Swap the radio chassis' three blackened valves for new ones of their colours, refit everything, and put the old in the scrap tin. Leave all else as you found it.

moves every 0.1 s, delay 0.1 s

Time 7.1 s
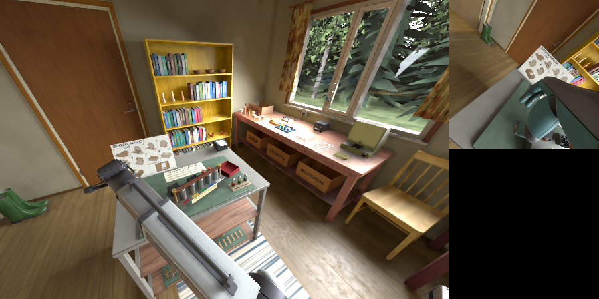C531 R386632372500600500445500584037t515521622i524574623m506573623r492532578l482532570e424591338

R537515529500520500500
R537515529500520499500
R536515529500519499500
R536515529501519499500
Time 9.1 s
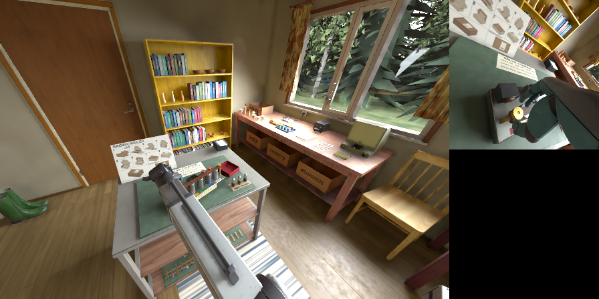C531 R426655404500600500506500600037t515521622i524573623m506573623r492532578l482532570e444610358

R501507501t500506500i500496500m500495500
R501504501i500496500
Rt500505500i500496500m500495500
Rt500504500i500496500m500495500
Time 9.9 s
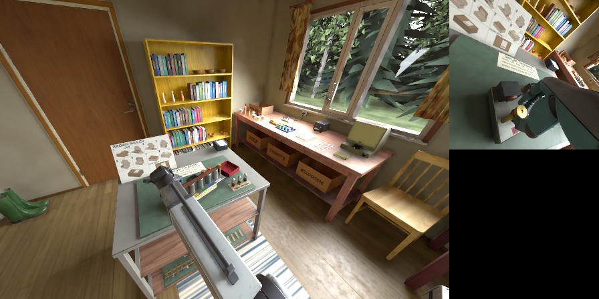C531 R426658404500600500506500600021t515529622i524565623m506565623r492532578l482532570e444613358

Rt500507498i499497500m500495499
Rt502522492i498490497m499488495r500499496l501500498
Rt503529488i498487496m499485494l501499496
Rt503527489i498487496r500499496l502499496
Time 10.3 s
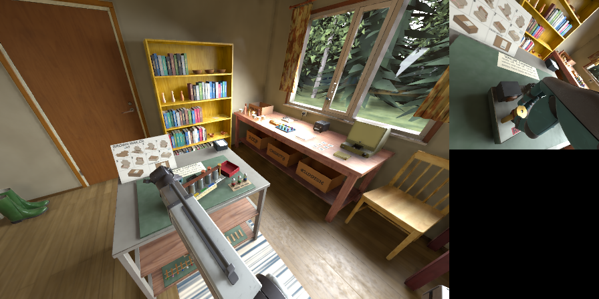C531 R426658404500600500506500600018t515530622i524563623m506564623r492531577l482532569e444613358

R500501500m499486494r500499496l502499496
R500501500501496500500r500499496l502500496
R500501500500477500500t502525489r500499496l501499496
R501501500499457500500r500499496l501499496
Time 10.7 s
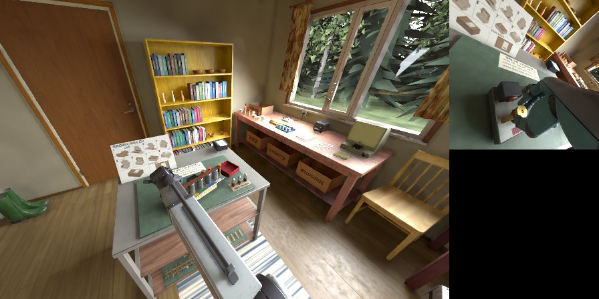C531 R426658404500600500499500600017t515532622i524563623m505564623r492530573l484531564e445613357

R502501501500448500500t502526488i498486496m500484493r500499496l500499496
R501501501500446500500t503529486i498484495m500483492r500499496
R501502501500445501500t503533484i497482494m500481491r500499496
R501502502499445501500t504534482i497481494m500480490r500499496l500501499
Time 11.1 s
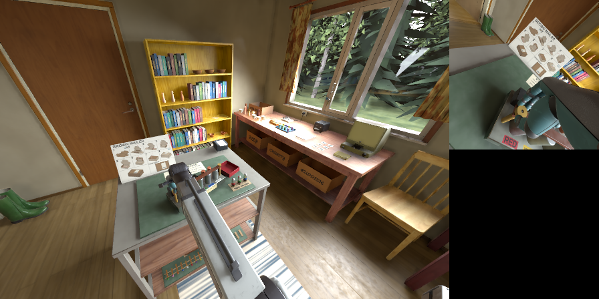C531 R426658403501600500430501571017t515532622i524563623m506564623r492529568l484530559e459613364

R501502502499446501500i497482494r500500496
R501502501499449501500t503527488i498487496m498485493r500500498
R501502501499467501500t501510497i499497499m497493498r500500501l500500501
R500502501499487500500t502500500i499502500m498500500l500499501
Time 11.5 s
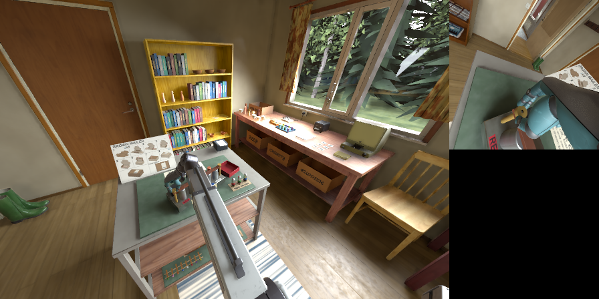C531 R426658403500600500400500503017t514531622i525561622m508564623r492528566l483530558e465613382

R500502501t501500500m499501500
Rt501500500i499501500
Rt501500500i500501500m499501500
Rt501498499i500503500m500503499
Rt501493499i500508500m500507499r500500503l500500502
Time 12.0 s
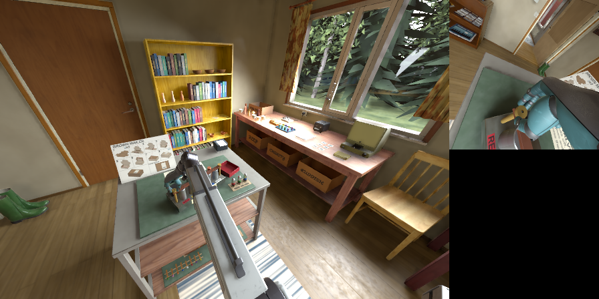C531 R426657404500600500400500498021t514529622i524564623m507566623r492528567l483529559e464613386

Rt500491499i500511500m500508499r499501506l500501505
R500501501t500494500i500507500m500505500l500502509
Ri500502500r499503507l499502509
R499501501t500500501
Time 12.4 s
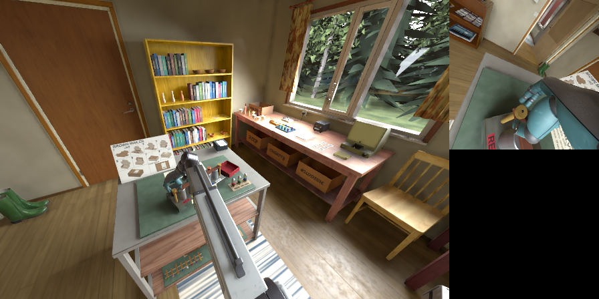C531 R426658404500600500400500498038t515521621i524574623m507574622r492529572l483530563e464613386

R495501502500504500500r500501503l500502504
R491501505500509500500r500500501l500501502
R490502509500511500500t500501500l500501502
R490502513500511501500
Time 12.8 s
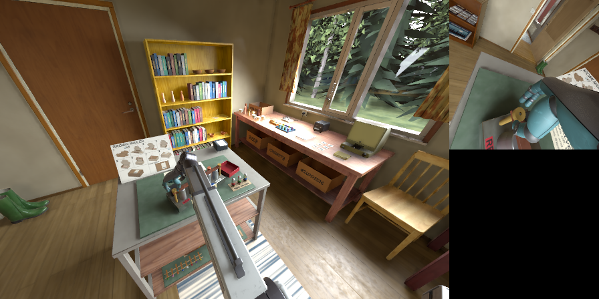C531 R424657404500600500400501505038t515520622i524573623m507574622r491531578l482532569e463613385

R488502512501511501500
R486502508501511500500t500507499
R485502501500511500500t501509499
R487502496500511501500t504510498
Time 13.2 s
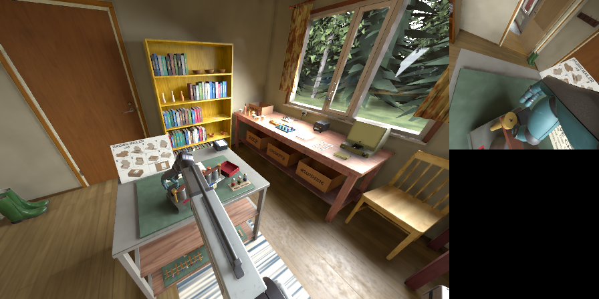C531 R419657409500600500402500521043t511516622i524573623m507574622r491531578l482532570e458613385

R492501490500511501500t508509499
R498501487500511500500t508505499
R505501488500511500500t507500501
R511502491500511500500t504497501
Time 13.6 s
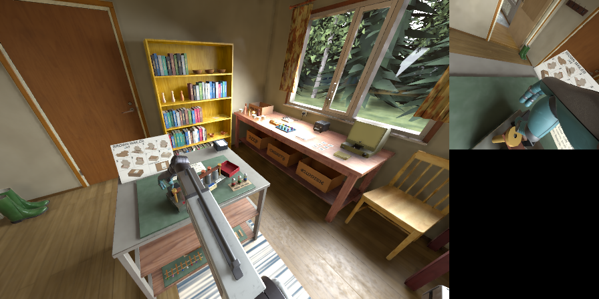C531 R416657406500600500407500537030t515528620i524573623m507574622r491531578l482532570e456612378

R515502497500511500500t499495501
R516501503500511500500t497493501
R514501509500511500500t495493501
R512502515501510500500t492493501
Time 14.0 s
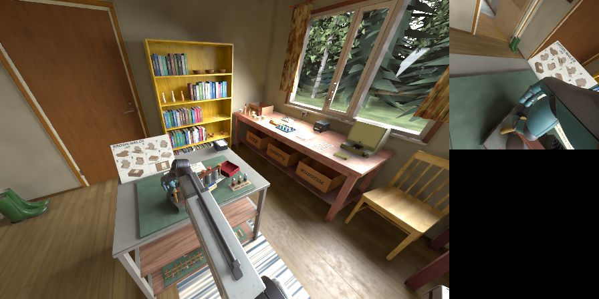C531 R421657404500600499415500552032t521527621i524573623m507574622r491531578l482532570e460613372

R507502519501510500500t490496500
R500502519500511500500t491502500
R493502516500511500500t495505500
R489502511500510500500t498506500
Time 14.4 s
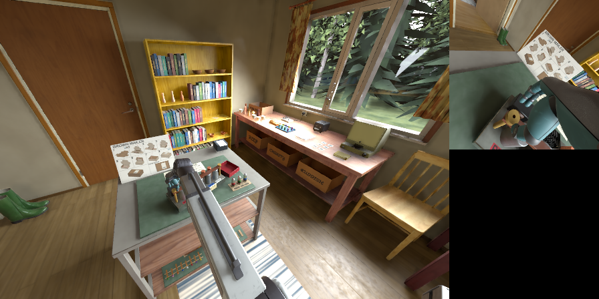C531 R424657410500600500424500565044t513515622i524573623m507574622r491531578l482532570e460613374

R487501504500510500500t501507499
R487501498500511500500t504507499
R491502492500511500500t507506500
R496502487500511500500t509502501
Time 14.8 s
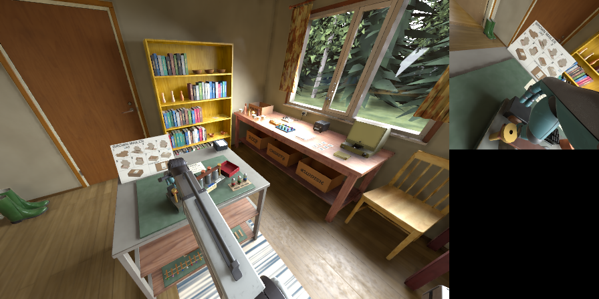C531 R419657412500600500436500577036t507523621i524573623m507574622r491531578l482532570e453612373

R503502486500511500500t509497502
R509502487500511500500t507493502
R515502492500511500500t504491502
R517502498500511500500t500490501
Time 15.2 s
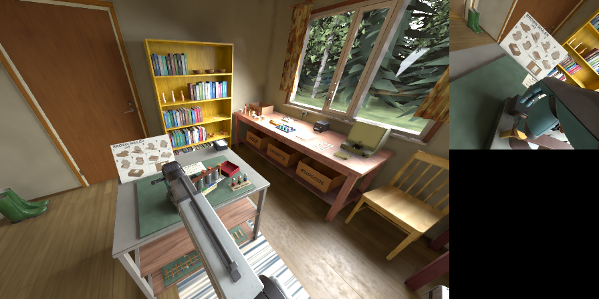C531 R420657407499600500449500586029t519529621i524573623m507574622r491531578l482532570e452612365

R517502505500511499500t497491501
R515502511500510499500t494493501
R510501516500510500500t492498500
R504501517500511500500t492503499
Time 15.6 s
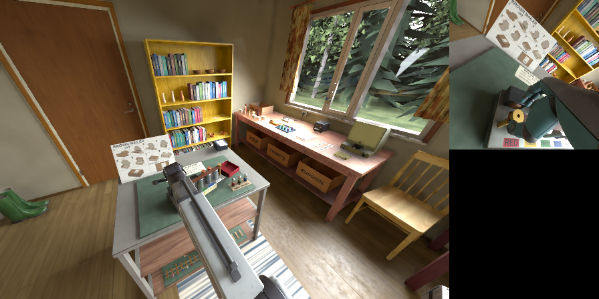C531 R426657408500600500464500593043t521516623i524573623m507574622r491531578l482532570e454613364

R497502516500511500500t494507499
R491502513500511500500t498510499
R488502507500511500500t503510499
R486502500500511500500t507510499
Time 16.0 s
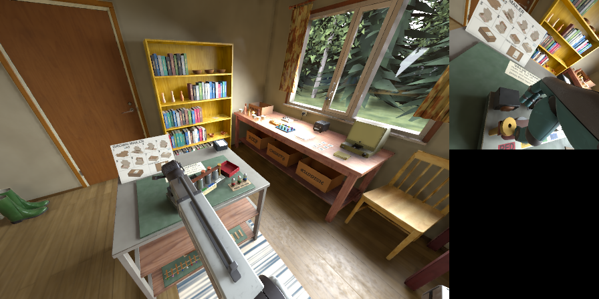C531 R426657414500600500480500598043t507516622i524573623m507574622r491531578l482532570e450612368

R488502492500511500500t510505500
R492502488500511500500t510499501
R499502485500511500500t508494502
R506502486500511499500t504491502
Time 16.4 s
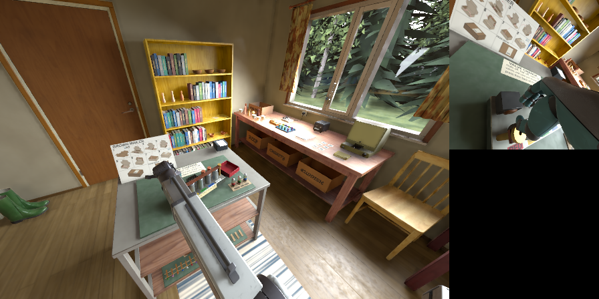C531 R422657412499600500496500600028t515531620i524573623m507574622r491531578l482532570e443612365

R512502489500510499500t501490502
R516502494500510500500t498490502
R518502501500511500500t495492502
R517502508500511500500t494497501
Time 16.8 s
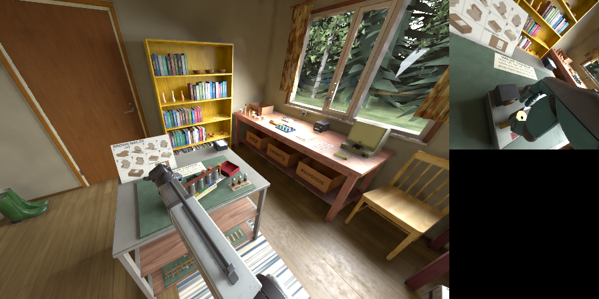C531 R426657407500600500513500599038t522520622i524573623m507574622r491531578l482532570e443612360

R512502512500511500500t495501500
R506502515500511500500t496504500
R499502515500511500500t499506499
R493502513500510500500t503507499
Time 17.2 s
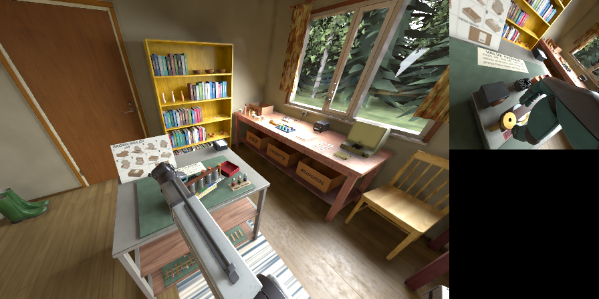C531 R432657411500600501529500596043t511515623i524573623m507574622r491531578l482532570e443612364

R488502507500511499500t505505499
R485502501500511500500t507502500
R486502494500511500500t507497501
R489503490499511500500t505493502
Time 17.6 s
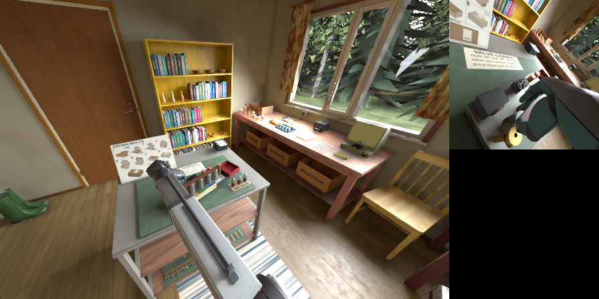C531 R428657414500600501544499590029t513529620i524573623m507574622r491531578l482532570e435612368

R490503491499511500500t502491502
R491502493500510500500t500492502
R498501486500510500500t498496501
R506501479500510500500t497500500
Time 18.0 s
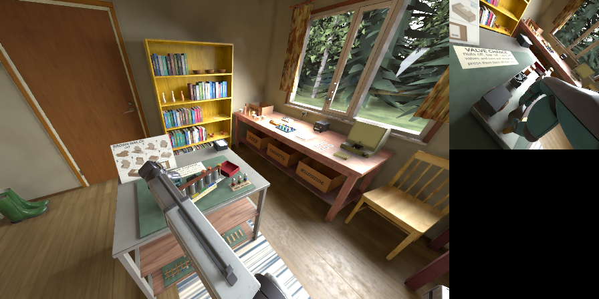C531 R424657410500600500558500581037t518522622i524573623m507574622r491531578l482532570e428612367

R507501485500506500500
Rt498503499m500499500
Rt499506499i500497500m500496500
Rt500505500
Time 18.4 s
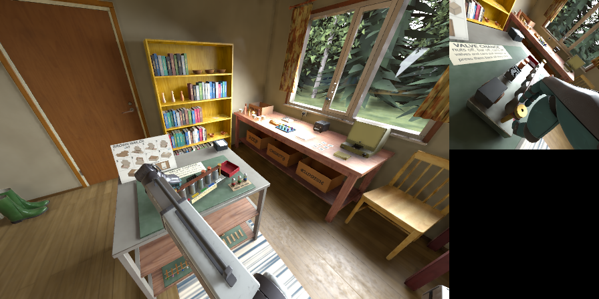C531 R426657404500600501566499575037t515521622i524573623m507574622r491531578l481532570e428612363

Rt500504500m500496500
Rt500503500i500497500m500496500
Rt500504500m500496500
Ri500497500m500496500
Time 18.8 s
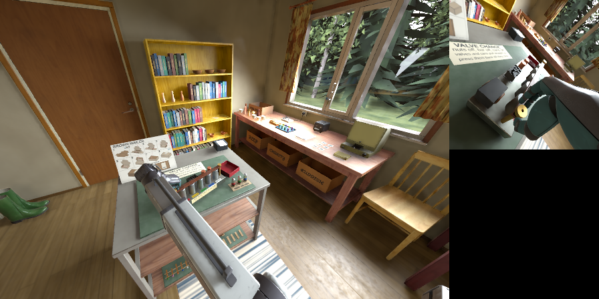C531 R426657404500600500566500575028t515527622i524570623m507569622r491531578l482532570e428612363

Rt500504500i500497500m500496500
Rt500504500m500501500
Rt500501500i500497500
Rt500499500i500497500
